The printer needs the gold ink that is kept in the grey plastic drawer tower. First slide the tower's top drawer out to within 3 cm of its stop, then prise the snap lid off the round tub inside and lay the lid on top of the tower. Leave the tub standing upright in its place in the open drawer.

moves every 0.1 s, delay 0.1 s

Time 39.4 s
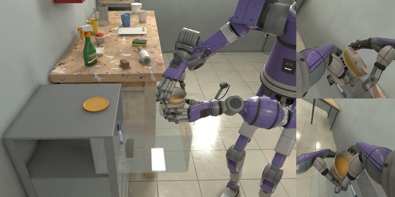C532 R530616437496599490443490419096t515477617i521617618m504617619r487618615e561614520 L530626436415511552552500585091t513506625i520400626m503402626r487402622e656629421

Rt491510504i501483506m500483504r499483505
Rt495518506i502482505m499485503r498482505
Rt502522506i504487504m498491504r496483503
Rt504526505i499493503m500499502r497486503 Lt504458501m501515500r500509501
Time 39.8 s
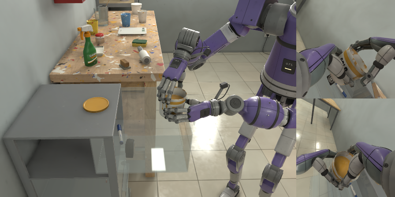C532 R530616437496599490443490419096t506488621i522602623m503603623r486599621e561614520 L530626436415511552552500585091t512507624i520400626m503402626r487402622e656629421

Rt504535505i498483502m501485501r498486502
Rt503535504i498481502m501483500r498485501
Rt504535504r499484501
Rt505535504i499483502
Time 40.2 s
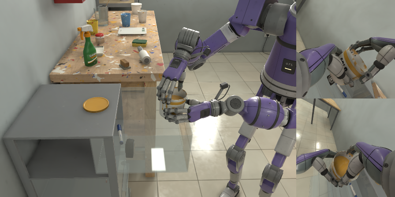C532 R530616437496599490443490418096t508491623i523601624m504602625r480593623e561614520 L530626436415511552553500585091t511506624i520400626m503401626r487401622e656629421

Rt506535504r503489500 Lt506458501
Rm500484500r503490500
R501501500t505535504r503491500 Lt507458501
hold
R501498500
R501496500 Lt508458501i500518503
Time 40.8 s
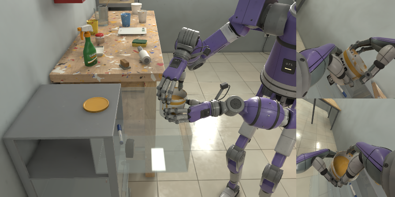C532 R530616437496600491443490418096t510490623i523601623m504602625r480592623e561614520 L530626436416510553553500585091t512506624i520400626m504402626r487401622e656629421

R501496500
R501498500499501500500
hold
hold
Lt503479503i500509502m500508500r500505501
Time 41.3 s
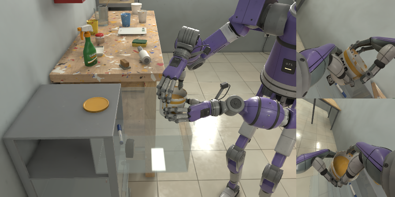C532 R530615437497600491443491418096t510490623i523601624m504602625r480592623e561613520 L530625436416510553553501585091t513507624i520400626m504402626r487402622e656629421

Lt499500500i500501500m500500501r500500501
Lt500501500i500499500m500499500r500499500
Lt501500500i500498500m500498500r500498500
Lt502499501i500498500m500498500r500498500
R501498499 Lt502500501i500499500m500497500r500497500
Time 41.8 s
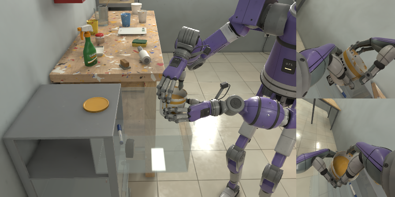C532 R530615437497600491443490418096t512490623i523601623m503601625r480591623e561614520 L530625436415510552553501585096t511511623i520397625m504400626r487400623e656629421

Lt503507497i501492496m500490497r500490497
Lt504510494i501487492m500487495r500487495
Li501487492r501490495
Lt501504497i500494495
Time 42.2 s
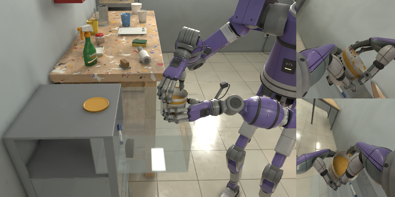C532 R530615437497599490443490419096t514490623i523601623m503601625r480590623e561614520 L530625436415510552552500585096t515519619i521388621m504388622r487388619e656629421

Lt500500501i500500501
Lt500499501i500503502r500499500
hold
Lt500499500
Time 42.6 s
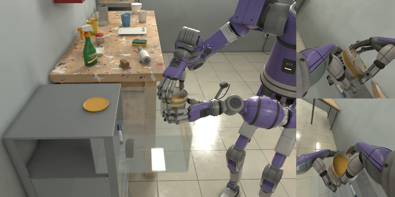C532 R530615437497599490443490419096t514490623i523601623m503601625r480590623e561614520 L530626436415510552552500585096t516521619i521386619m504386621r488385617e656629421

L500500500
hold
L503499498
L509499495
L519498489
L529496482500499500500
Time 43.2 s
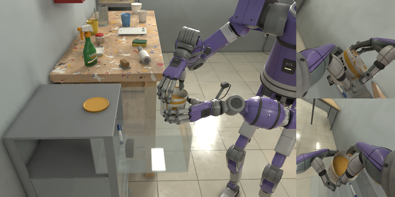C532 R530615437497599490443490419096t514490623i523601623m503601625r480590623e561614520 L531625435415511552552500585096t515520619i521387619m504386621r488385617e658629420

R500501499 L536495475500497501500
R500505498500499499500 L538496471501494502500e538506492
R500513495501498498500 L536496470502491503500e537508504
R500522492501497498500 L533495470502488504500e533509514
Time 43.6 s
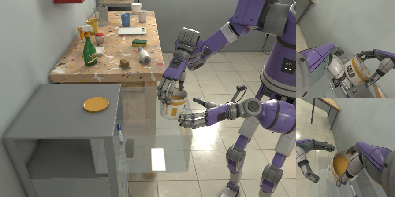C532 R530616437497599490443490418096t514490623i523601623m503601625r480590623e561614520 L545624426413510548548500587096t515520619i521387619m504386621r488385617e671632415

R500530490501496498500 L528497475502489504500e526509518
R500536491500496497500 L519498482501492503500e517506515
R500540492500497498500 L510499490500495502500e509503511
R500542495500498499500 L504499496
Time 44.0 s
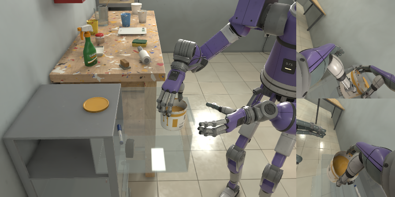C532 R530628433501600491447493415096t514490623i523601623m503601625r480590623e565617519 L556622415407505536536500593096t515520619i521386619m504386621r488385617e682635420

R500543497
R500544499
R501543500500500500500
R500543501
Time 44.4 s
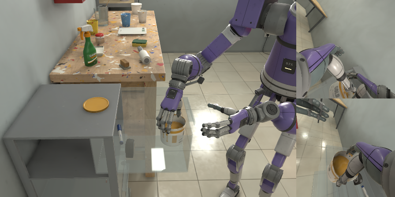C532 R530647431503600492449494414096t514490624i523602623m503601625r480590623e571622521 L557622414406504534534501594096t515520619i521386619m504386621r488385617e683635421

R500541501
R500536500
R500529500
R500523500
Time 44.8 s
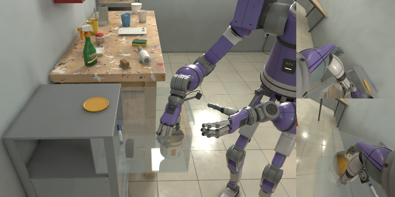C532 R530664431503600492449494414096t514490624i523602623m503601625r480590623e576625521 L557622414406504534534501594096t515520619i521386619m504386621r488385617e683635421

R501516500
R500511500
R500507500
R500503500
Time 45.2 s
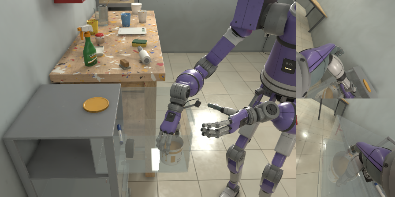C532 R530672431503600491449494414096t514490624i523602623m503601625r480590623e578626521 L557622414406504534534501594096t515520619i521386619m504386621r488385617e683635421

R500503500
hold
hold
hold
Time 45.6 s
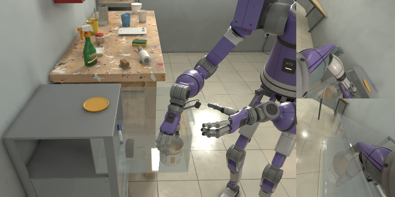C532 R530673431503600492448495414096t515490624i523601623m503601625r480590623e578626520 L557622414406504534534501594096t515520619i521386619m504386621r488385617e683635421

hold
L499500500
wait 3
R501503502t499518503i499492501m500492500r501496500
R501502502t501500500i500500501m500499500r500499500
Rt500499499i500501500m500501500r500501500
R501501501t500498499i500501500m500501500r500502500
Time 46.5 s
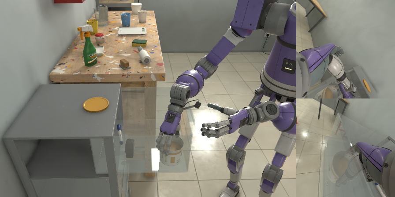C532 R530673431503600492449495414096t515490623i523603623m503602625r480591623e578626520 L557622414406504534534501594096t515520619i521386619m504386621r488385617e683635421

R501496501t499499499i500501500m500502500r500503500 L500500500
R500488501t499497498i500502500m500503500r500503500
R499475501t500492496i499508498m500510497r502514499
R498464501t500491496i499510496r504519496
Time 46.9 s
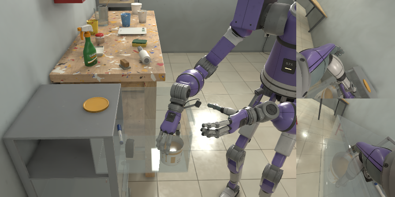C532 R530671431503600492449494414096t515487622i523605623m503604625r479594623e578626521 L557622414406504534534501594096t515520619i521386619m504386621r488385617e683635421

R496454502t500495497i499506497r505516495
R494448503t500499500i499501499r505508496
R494446503t500502501r504503498e482489498
R494444503e481487495
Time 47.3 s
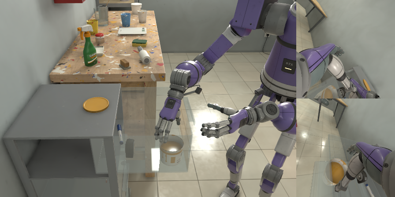C532 R529653432502600491448494415096t515479618i522614620m503613622r485613618e573622522 L557622414406504534534501594096t515520619i521386619m504386621r488385617e683635421

R495445503
R495448503
R496460502
R497472501m501500500
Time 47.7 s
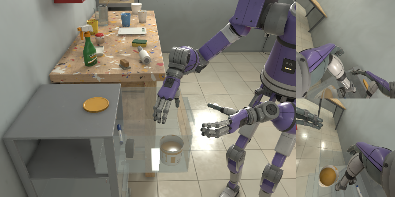C532 R527631434502600491448494415096t515481619i521613620m503613622r487614618e565617520 L557622414406504534534501594096t515520619i521386619m504386621r488385617e683635421

R499486501
R500495500
hold
hold
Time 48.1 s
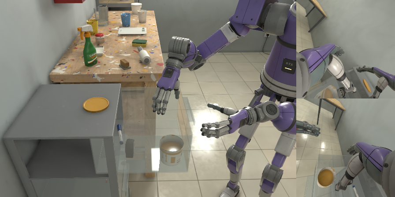C532 R526624434503600492449494414096t515481619i521613620m504613622r487614618e561614519 L557622414406504534534501594096t515520619i521386619m504386621r488385617e683635421

hold
hold
hold
hold
